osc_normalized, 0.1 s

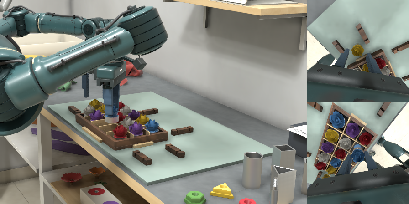R 382 -48 100, 0 0 -100, -70 -71 0, 39. L 438 185 72, 0 0 -100, 71 -70 0, 52. Base. Camera -196 -1237 514, 49 82 -29, 86 -51 2

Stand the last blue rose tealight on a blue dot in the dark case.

[0.002, 0.000, -0.066, 0.000, 0.000, 0.000, 0.34, 0.000, -0.001, -0.040, 0.000, 0.000, 0.000, 0.06, 0.000, 0.000, 0.000]
